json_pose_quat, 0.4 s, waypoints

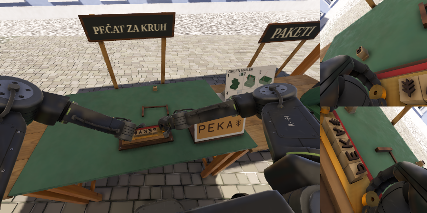R 477 -104 48, -1 -1 -100, 89 45 -2, 19, tips 11 24 104, 20 55 105, 5 57 105, -8 34 53, -18 33 48. L 481 106 49, 0 0 -100, -87 -50 0, 20, tips 13 -24 104, 19 -56 105, 5 -57 105, -8 -34 53, -17 -33 48. Base. Camera 133 -17 611, 68 -13 -73, -19 -98 0
{"right": {"position": [0.477, -0.104, 0.048], "rotation": [0.004, -0.525, -0.851, 0.007], "gripper": 0.019, "thumb": [0.011, 0.024, 0.104], "index": [0.020, 0.055, 0.105], "middle": [0.005, 0.057, 0.105], "ring": [-0.008, 0.034, 0.053], "little": [-0.018, 0.033, 0.048]}, "left": {"position": [0.481, 0.106, 0.049], "rotation": [0.000, -0.866, 0.501, 0.001], "gripper": 0.020, "thumb": [0.013, -0.024, 0.104], "index": [0.019, -0.056, 0.105], "middle": [0.005, -0.057, 0.105], "ring": [-0.008, -0.034, 0.053], "little": [-0.017, -0.033, 0.048]}, "base": [0.000, 0.000, 0.000]}

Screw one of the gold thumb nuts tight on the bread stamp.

{"right": {"position": [0.478, -0.099, 0.047], "rotation": [0.010, -0.818, -0.576, 0.003], "gripper": 0.004, "thumb": [0.014, 0.041, 0.099], "index": [0.019, 0.046, 0.102], "middle": [0.005, 0.047, 0.101], "ring": [-0.008, 0.034, 0.051], "little": [-0.017, 0.033, 0.046]}, "left": {"position": [0.481, 0.106, 0.050], "rotation": [-0.003, -0.521, 0.854, 0.002], "gripper": 0.005, "thumb": [0.014, -0.043, 0.099], "index": [0.019, -0.047, 0.103], "middle": [0.005, -0.050, 0.103], "ring": [-0.008, -0.034, 0.051], "little": [-0.017, -0.033, 0.046]}}
